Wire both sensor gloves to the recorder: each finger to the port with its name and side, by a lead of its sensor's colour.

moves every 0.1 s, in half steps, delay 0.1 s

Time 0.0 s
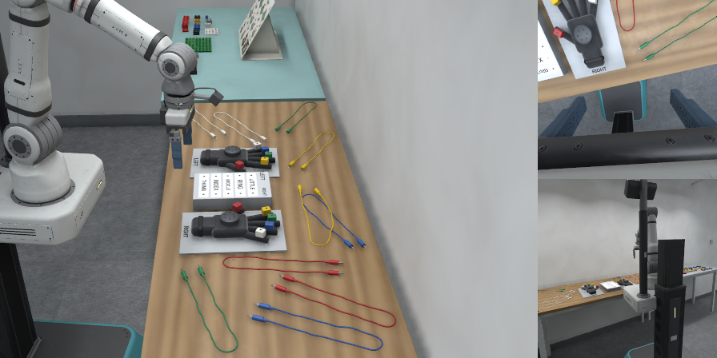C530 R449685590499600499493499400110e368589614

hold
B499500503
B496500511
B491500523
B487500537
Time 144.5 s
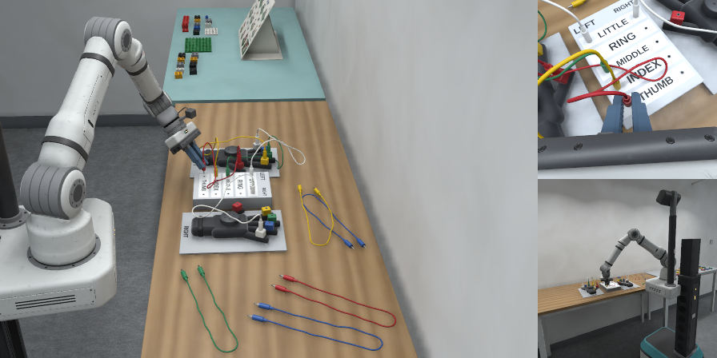C530 R453742678559576475461500408010e402628633

R500512500
R500512500
R500510500
R500510500
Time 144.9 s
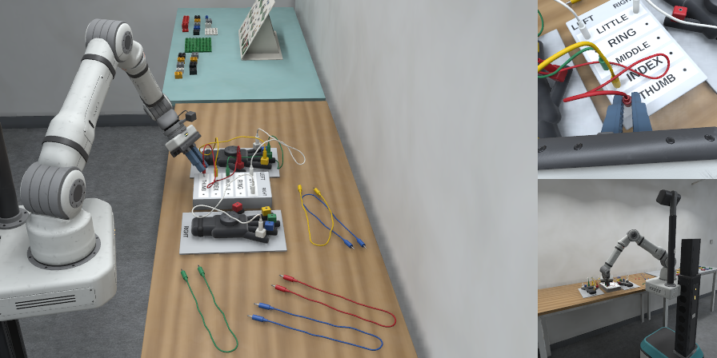C530 R453745678560576474461500408010e402629634

R498514500
R498514500
R498514500
R498516500
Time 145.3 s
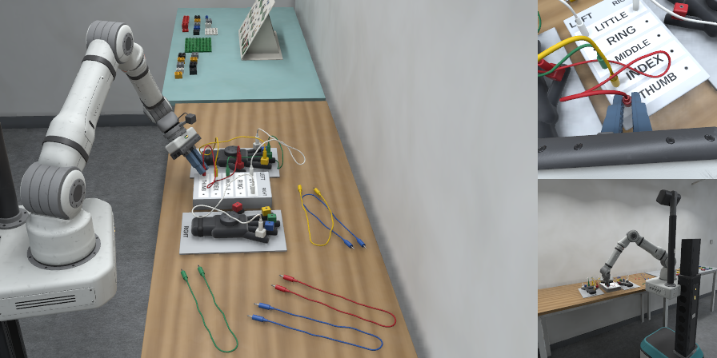C530 R453746678560576474461500408010e402631635

R498520500
R500520500
R498520500
R498524500
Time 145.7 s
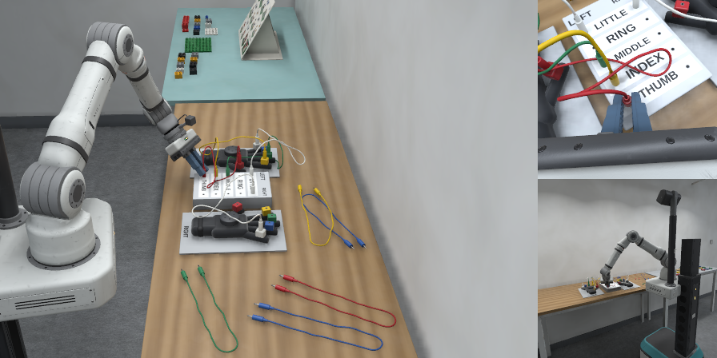C530 R453748678560575474461500408010e403632636

R500502502500500500500
R500502502500500502500
hold
hold
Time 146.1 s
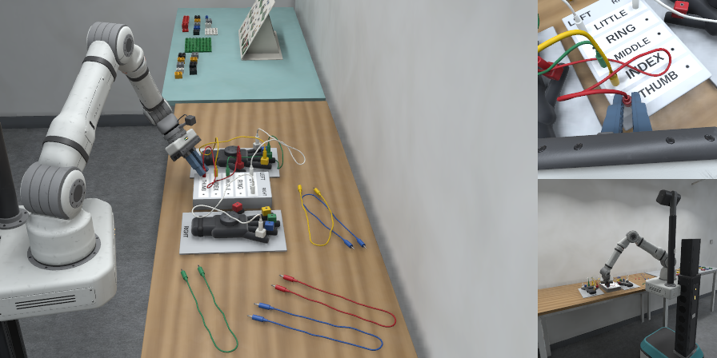C530 R453748678560575474461500408010e402632636

hold
hold
R498500500500500502518
R496496501
R487482505
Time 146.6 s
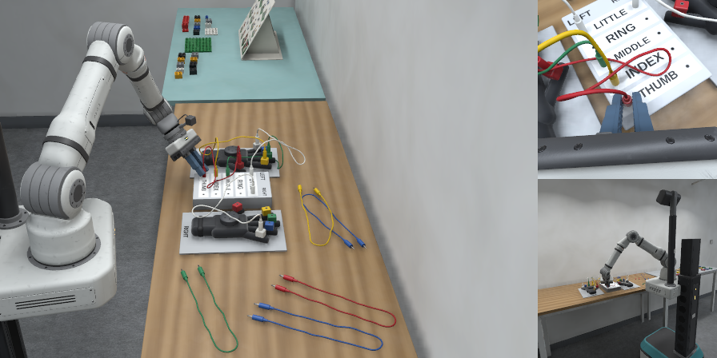C530 R453748678560576474460500408017e403632636

R472464511
R455444519
R443426522500498502500
R438406517501496504500
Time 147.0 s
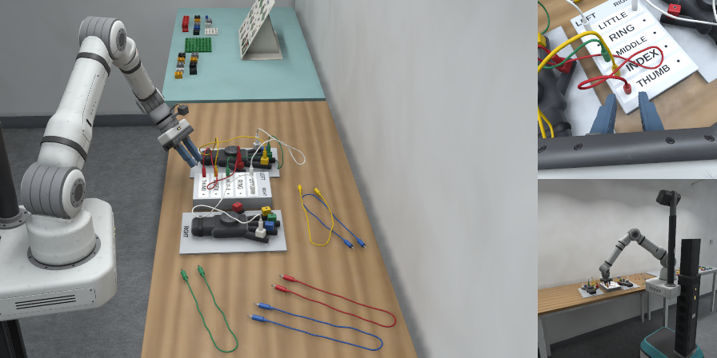C530 R446739681560576474461500408028e399628634

R447398500497496507500
R484414459490502511500
R526438418483510516500
R558468398476518522500
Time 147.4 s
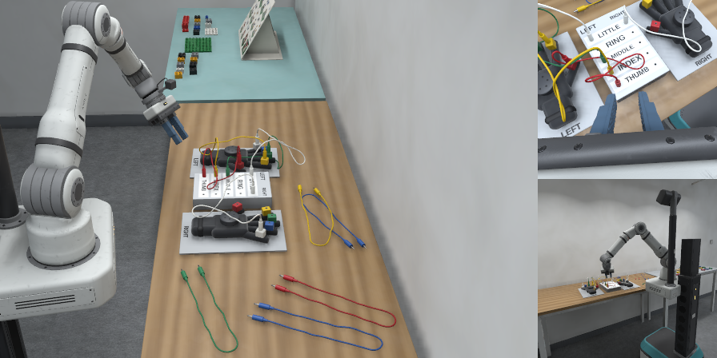C530 R438719677555579472461494408028e393616624

R569490393473522527500
R572500395474524531500
R569500393477526534500
R568500396482526537500
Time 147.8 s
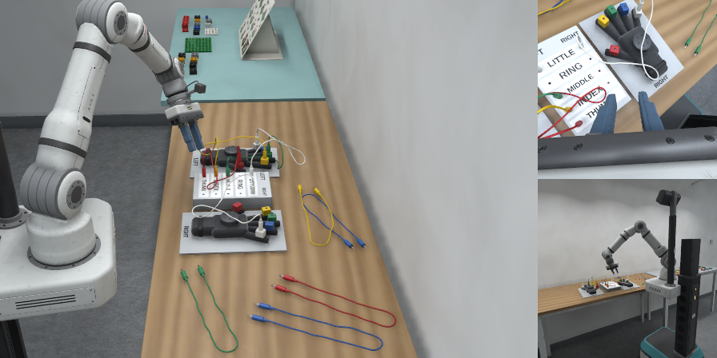C530 R452717654531581450451469418028e404612616

R567502402487526540500
R566502404492528543500
R564500407498528546500
R563498409505528546500
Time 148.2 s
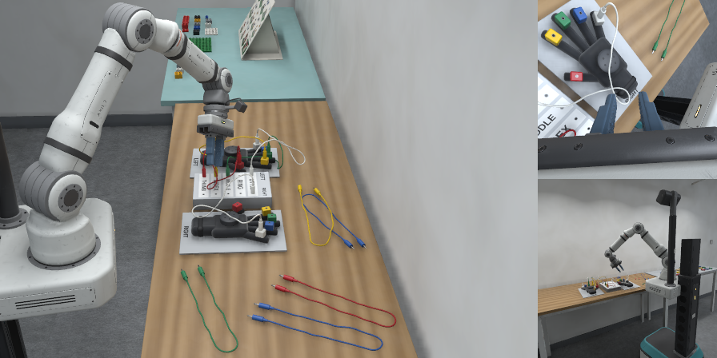C530 R466717632494581441450447432028e421613609

R563498411511528545500
R564500413518528543500
R564500415524526542500
R565498417530524538500
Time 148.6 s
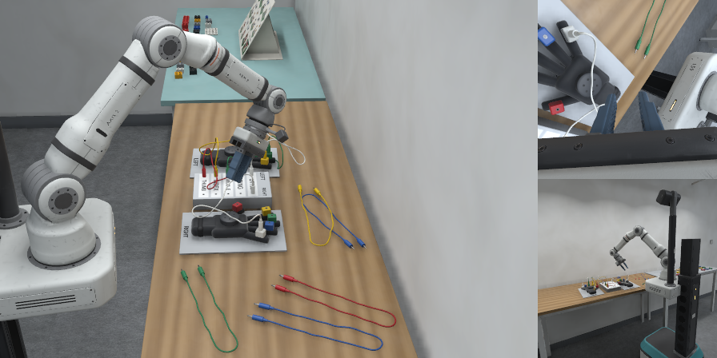C530 R479717613456578456455438435028e439617598

R567498418534524533500
R570498420539524528500
R571498420544522522500
R575498417547520516500
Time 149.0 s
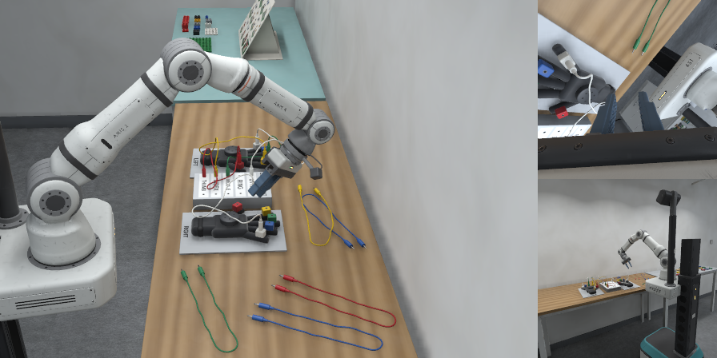C530 R494716595433573487457447427028e455625581

R577500416545518510500
R577504416546516504500
R577512416545514498500
R573534419542512496500
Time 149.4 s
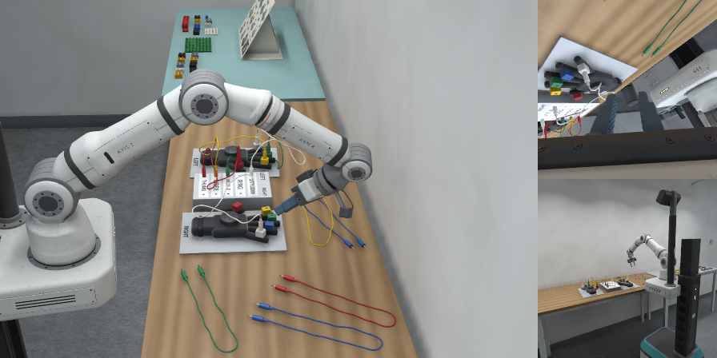C530 R510717577429567521449472419028e467635562

R567560429538510497500
R550590449533506499500
R530608468527502500500
R511604487515500501500
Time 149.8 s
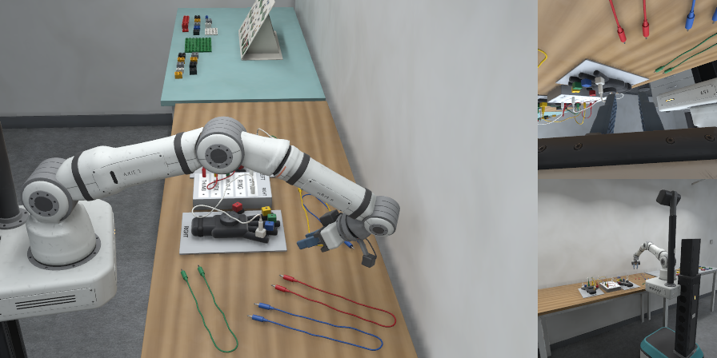C530 R522731563432560543444496418028e476655547

R503590497504500501500
R500566500
R498544500
R500522500
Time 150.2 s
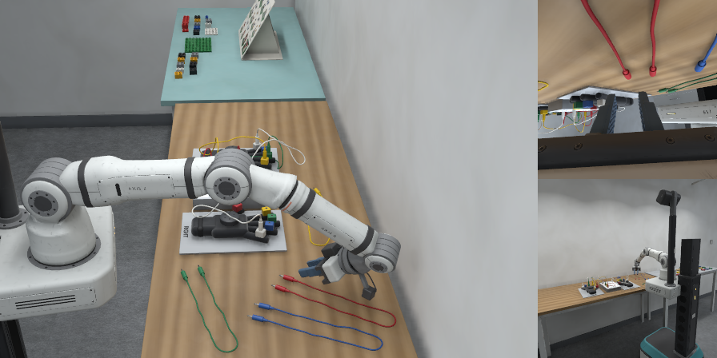C530 R523749562432557546444499417028e481672544

hold
hold
hold
R484508510
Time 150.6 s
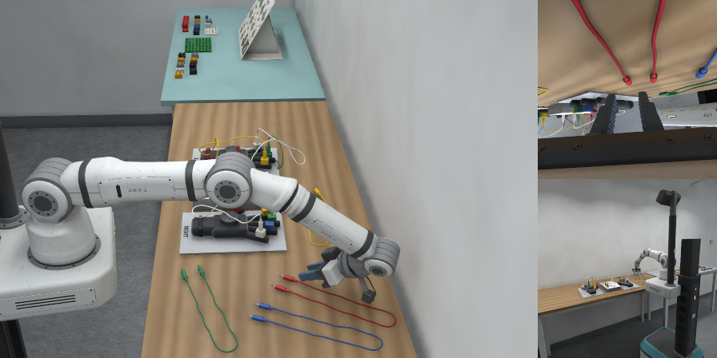C530 R523751562432557546444499417028e481674544

R469518518500502500500
R462524523
R462526523500502500500
R472526519
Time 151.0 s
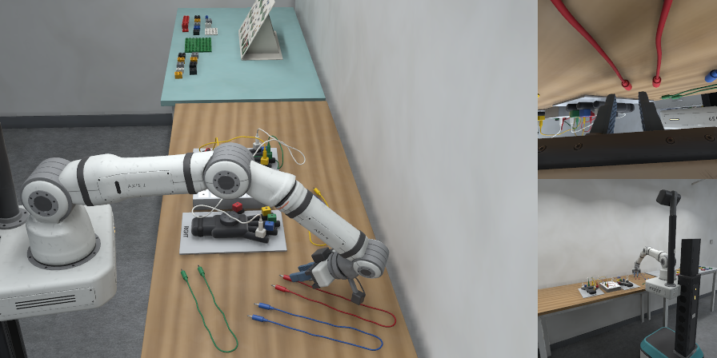C530 R517755566432557546443499418028e480669546

R482522512
R491516506
R497510503500500500472
R500504500
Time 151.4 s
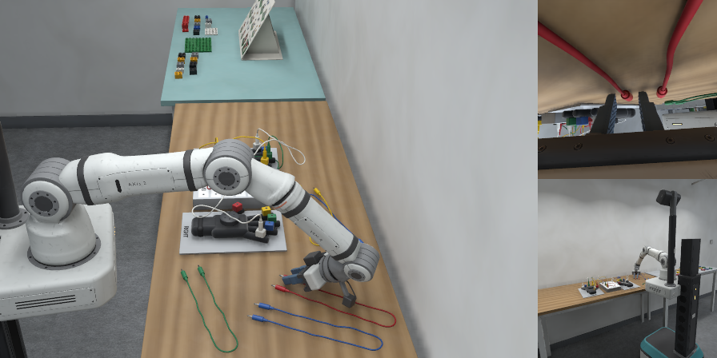C530 R514759568432557547443499418028e480668547

hold
hold
hold
hold
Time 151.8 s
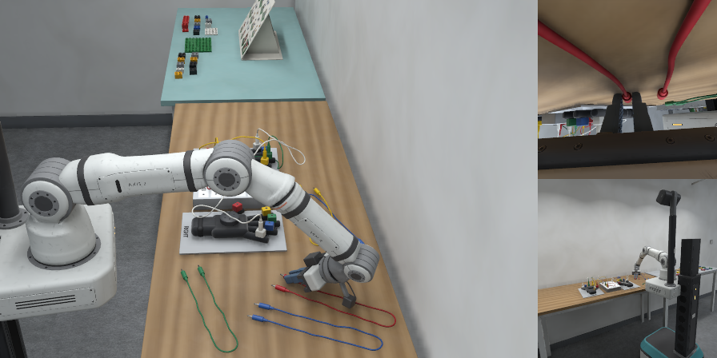C530 R514759568433557547442499418011e480668547

hold
hold
R500478500
R500452500
R500420500
